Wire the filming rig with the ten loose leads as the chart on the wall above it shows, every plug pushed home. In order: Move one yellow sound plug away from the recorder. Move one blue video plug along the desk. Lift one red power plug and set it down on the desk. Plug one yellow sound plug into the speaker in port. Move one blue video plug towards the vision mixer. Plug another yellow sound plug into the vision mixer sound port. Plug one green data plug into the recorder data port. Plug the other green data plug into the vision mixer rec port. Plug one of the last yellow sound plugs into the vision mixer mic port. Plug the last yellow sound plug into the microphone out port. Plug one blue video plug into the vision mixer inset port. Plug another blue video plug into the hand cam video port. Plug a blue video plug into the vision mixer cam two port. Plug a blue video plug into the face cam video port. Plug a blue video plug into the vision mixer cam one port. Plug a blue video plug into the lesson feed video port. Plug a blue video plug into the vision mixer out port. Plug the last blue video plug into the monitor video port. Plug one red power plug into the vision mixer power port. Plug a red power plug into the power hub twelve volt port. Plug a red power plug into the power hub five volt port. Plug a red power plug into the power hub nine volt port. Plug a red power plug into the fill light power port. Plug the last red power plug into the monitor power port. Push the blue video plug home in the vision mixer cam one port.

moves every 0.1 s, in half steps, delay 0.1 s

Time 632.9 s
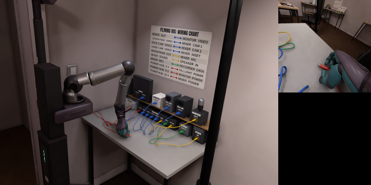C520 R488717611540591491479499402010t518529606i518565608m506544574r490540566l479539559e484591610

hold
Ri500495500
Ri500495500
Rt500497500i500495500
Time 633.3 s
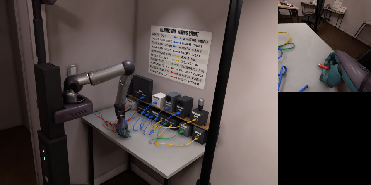C520 R488717611540591491479499402003t518534606i519559608m506544574r490540566l479539559e484591610

Rt500503498i501496497
Rt502515492i503487491m500500497r500500498l500500498
Rt503525484i505480483r500500497l501500497
Rt504526482i506478482m500500497
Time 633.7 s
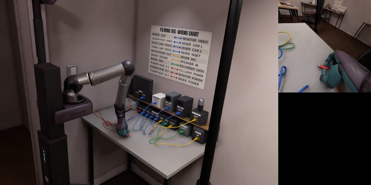C520 R488717611540591491479500402000t518535605i519555607m506544574r490540565l479539559e484591610

R499502498t503524485i505478485m500500497r500500497l501501497
Rt502519489i504481488m500500497r500500497
Rt502517490i504483489m500500497l500500498
Rt502518488i504483487m500500497r500500497l500500498
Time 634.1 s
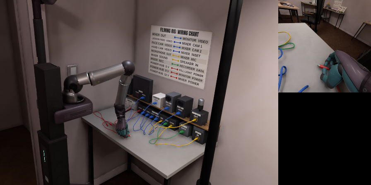C520 R488717611540591491479500402000t518536606i519555608m506544570r490540561l479540555e484592610

Rt503521486i505481485m500500497l500500498
Rt503523484i505479483m500500497r500501497l500501498
Rt504525481i506477480m500500497l500501498
Rt504526480i506476479m500500497
Rr499501499l500501499
Rm500501498l500501499
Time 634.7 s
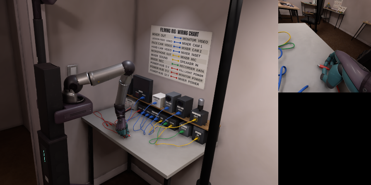C520 R488717611540591491479499402000t518536606i519555608m506544564r491541557l479541552e484592610

hold
Rr500501499
hold
Rr500501499l502496503
Ri505478482
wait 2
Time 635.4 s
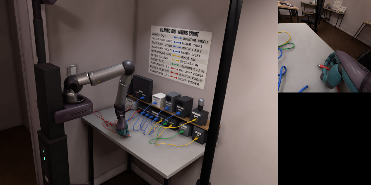C520 R488717611540591491479499402000t518537606i519556608m506545563r490542556l479539553e484592610

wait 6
R500492500
R498480500
R490454506500498500500l500500501
R480428514500494500500
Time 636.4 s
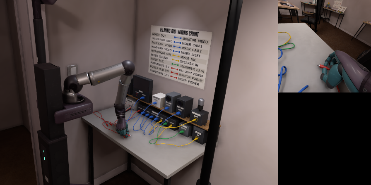C520 R488716611540591491479500402000t518537606i519556608m506545563r490543556l479538554e483591610

R463396526500488500500
R446374539500482500500
R428358551502476499500
R418352561500474498500e425380505
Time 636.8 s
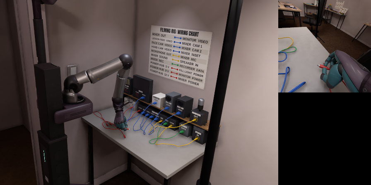C520 R484703614540591493483500401000t518537606i519556608m506545563r490543556l479538554e479579610

R412350570500474500500e417386503
R410352577500476500500e413396504
R408356585500476500500e410404506
R405360591500478500500e410416506
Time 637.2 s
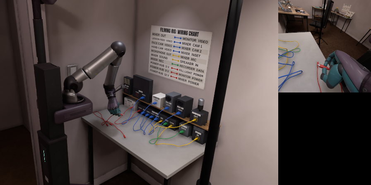C520 R471680625541591499497500400000t518537606i519556608m506545563r490543556l479538554e466560610

R404364595500480500500
R409368598500480500500
R428380604500478500500
R451394614500476502500
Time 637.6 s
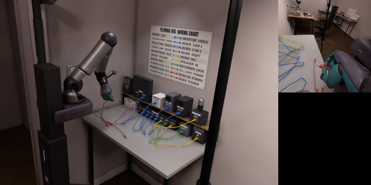C520 R457658640541591504508501400000t518537606i519556608m506545563r490543556l479538554e452548611

R482416627500472502500
R509440638501470502500
R529476640505470503500
R537514638509470504500e536552564
